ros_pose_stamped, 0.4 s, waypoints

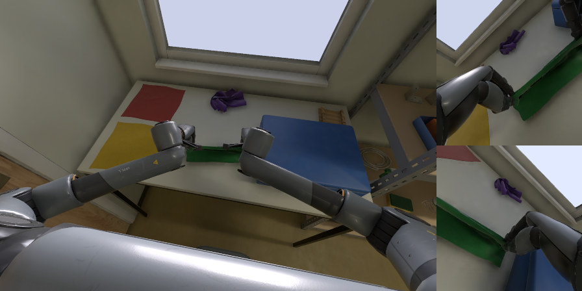R 535 -21 859, 0 0 -100, 100 8 0, 0, tips 16 40 125, 24 51 125, 6 52 125, -13 48 121. L 504 193 869, -1 1 -100, -100 0 1, 0, tips 16 -40 123, 24 -54 124, 6 -51 124, -13 -47 121. Base. Head 10 56. Camera 121 12 1477, 55 10 -83, 17 -99 0
right_pose: {position: {x: 0.5355, y: -0.0209, z: 0.8595}, orientation: {x: -0.680, y: -0.734, z: -0.001, w: 0.003}}
right_gripper: {position: 0.0000}
right_thumb: {thumb_x: 0.0158, thumb_y: 0.0396, thumb_z: 0.1246}
right_index: {index_x: 0.0238, index_y: 0.0512, index_z: 0.1251}
right_middle: {middle_x: 0.0056, middle_y: 0.0522, middle_z: 0.1253}
right_ring: {ring_x: -0.0126, ring_y: 0.0479, ring_z: 0.1212}
left_pose: {position: {x: 0.5044, y: 0.1933, z: 0.8690}, orientation: {x: 0.708, y: -0.706, z: -0.009, w: 0.000}}
left_gripper: {position: 0.0000}
left_thumb: {thumb_x: 0.0165, thumb_y: -0.0404, thumb_z: 0.1226}
left_index: {index_x: 0.0241, index_y: -0.0540, index_z: 0.1244}
left_middle: {middle_x: 0.0056, middle_y: -0.0507, middle_z: 0.1237}
left_ring: {ring_x: -0.0126, ring_y: -0.0474, ring_z: 0.1209}
base: {forward: 0.0000, left: 0.0000, turn_left: 0.000}
head: {pan: 0.173, tilt: 0.978}

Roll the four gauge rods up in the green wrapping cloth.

right_pose: {position: {x: 0.5169, y: -0.0201, z: 0.8592}, orientation: {x: -0.683, y: -0.731, z: -0.005, w: -0.004}}
right_gripper: {position: 0.0003}
right_thumb: {thumb_x: 0.0202, thumb_y: 0.0702, thumb_z: 0.1109}
right_index: {index_x: 0.0219, index_y: 0.0335, index_z: 0.1176}
right_middle: {middle_x: 0.0056, middle_y: 0.0424, middle_z: 0.1204}
right_ring: {ring_x: -0.0131, ring_y: 0.0483, ring_z: 0.1211}
left_pose: {position: {x: 0.4880, y: 0.1919, z: 0.8679}, orientation: {x: 0.708, y: -0.706, z: 0.004, w: -0.002}}
left_thumb: {thumb_x: 0.0197, thumb_y: -0.0624, thumb_z: 0.1128}
left_index: {index_x: 0.0232, index_y: -0.0403, index_z: 0.1183}
left_middle: {middle_x: 0.0056, middle_y: -0.0452, middle_z: 0.1211}
left_ring: {ring_x: -0.0127, ring_y: -0.0474, ring_z: 0.1209}
base: {forward: -0.0001, left: 0.0000, turn_left: -0.001}
